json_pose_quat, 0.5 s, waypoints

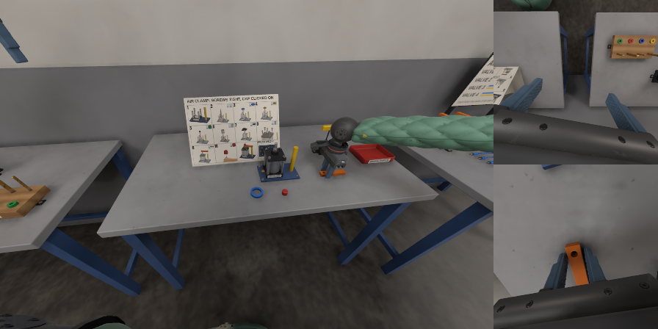R 700 -280 14, 0 -1 -100, 97 23 0, 30. L 546 655 448, 0 0 -100, 0 100 0, 110. Base. Camera 143 11 507, 76 8 -65, 10 -99 0
{"right": {"position": [0.700, -0.280, 0.014], "rotation": [0.003, 0.622, 0.783, -0.002], "gripper": 0.030}, "left": {"position": [0.546, 0.655, 0.448], "rotation": [0.001, 0.000, -1.000, 0.001], "gripper": 0.110}, "base": [0.000, 0.000, 0.000]}

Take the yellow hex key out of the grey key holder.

{"right": {"position": [0.700, -0.280, 0.029], "rotation": [-0.001, 0.621, 0.784, 0.002], "gripper": 0.045}, "left": {"rotation": [0.001, 0.000, -1.000, 0.000]}}
